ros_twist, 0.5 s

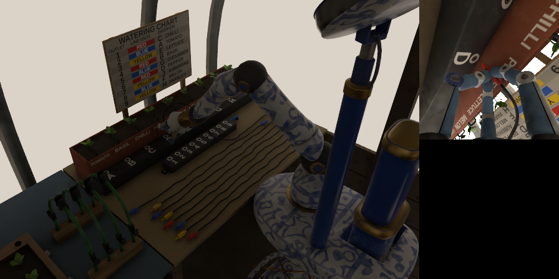R 687 95 108, 78 0 -63, 63 3 78, 2, tips 0 -5 142, 12 4 145, -10 3 145. Base. Camera -322 887 1037, 55 -57 -62, -73 -68 -1

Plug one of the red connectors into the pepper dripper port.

twist: {linear: {x: -0.006, y: -0.002, z: -0.038}, angular: {x: -0.06, y: 0.07, z: 0.00}}
gripper: {position: 0.000}
thumb: {thumb_x: 0.000, thumb_y: 0.000, thumb_z: 0.000}
index: {index_x: 0.000, index_y: 0.000, index_z: 0.000}
middle: {middle_x: 0.000, middle_y: 0.000, middle_z: 0.000}
cmd_vel: {linear: {x: 0.000, y: 0.000}, angular: {z: 0.000}}
